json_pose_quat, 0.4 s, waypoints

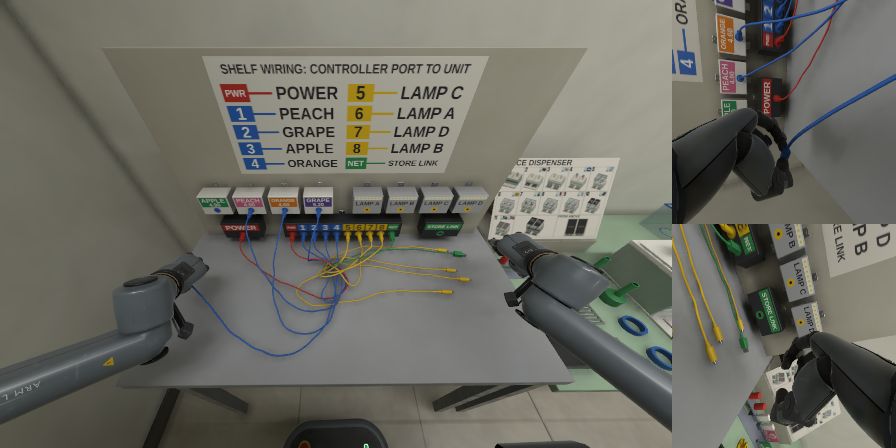R 476 -470 141, 26 -53 -81, 96 21 17, 16, tips 17 24 108, 26 69 109, 6 43 74, -13 40 66. L 453 377 115, 25 63 -73, -91 41 5, 0, tips 16 -34 107, 25 -57 109, 6 -45 63, -14 -43 56. Base. Camera 132 -2 622, 71 -2 -70, -3 -100 0
{"right": {"position": [0.476, -0.470, 0.141], "rotation": [0.283, 0.616, 0.724, -0.122], "gripper": 0.016, "thumb": [0.017, 0.024, 0.108], "index": [0.026, 0.069, 0.109], "middle": [0.006, 0.043, 0.074], "ring": [-0.013, 0.040, 0.066]}, "left": {"position": [0.453, 0.377, 0.115], "rotation": [0.295, -0.498, 0.786, 0.216], "gripper": 0.000, "thumb": [0.016, -0.034, 0.107], "index": [0.025, -0.057, 0.109], "middle": [0.006, -0.045, 0.063], "ring": [-0.014, -0.043, 0.056]}, "base": [0.000, 0.000, 0.000]}

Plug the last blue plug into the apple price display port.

{"right": {"position": [0.476, -0.470, 0.140], "middle": [0.006, 0.043, 0.073], "ring": [-0.013, 0.040, 0.065]}, "left": {"position": [0.493, 0.366, 0.135], "rotation": [0.236, -0.371, 0.870, 0.223], "thumb": [0.021, -0.054, 0.097], "index": [0.024, -0.036, 0.094], "ring": [-0.013, -0.043, 0.056]}, "base": [0.000, 0.000, 0.001]}
